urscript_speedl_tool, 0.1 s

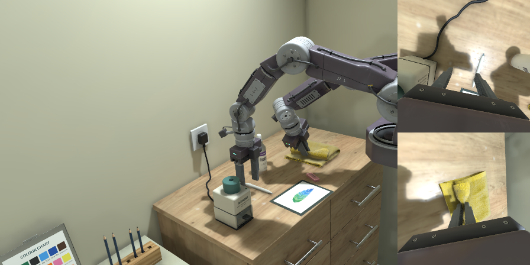R 331 723 1410, 37 85 38, 59 -53 61, 9. L 86 701 1190, 0 100 0, 70 0 72, 64. Camera 762, -5 39 92, 99 12 0

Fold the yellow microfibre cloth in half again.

speedl(in_tool([0.008, 0.002, -0.001, 0.00, 0.00, 0.00]), a=5) # right
rq_move(142) # right
speedl(in_tool([0.000, 0.000, 0.000, 0.00, 0.00, 0.00]), a=5) # left
rq_move(108) # left
